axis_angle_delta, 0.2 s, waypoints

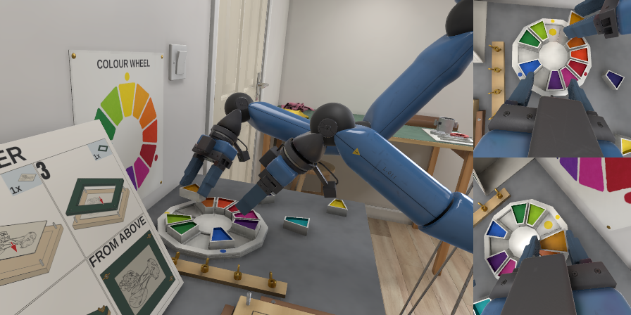R 694 -111 870, 41 44 -80, 73 -68 0, 55. L 563 -9 894, 54 -26 -80, -43 -90 0, 70. Base. Camera 606 625 1182, -1 -95 -30, -100 -2 7

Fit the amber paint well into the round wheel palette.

right position: 0.2 1.3 -0.7; rotation: 0.03 -0.01 -1.00 2.0; gripper: 4.4
left position: 0.0 0.0 0.0; rotation: 0.90 0.37 -0.21 0.3
base: 0.0 0.0 0.0
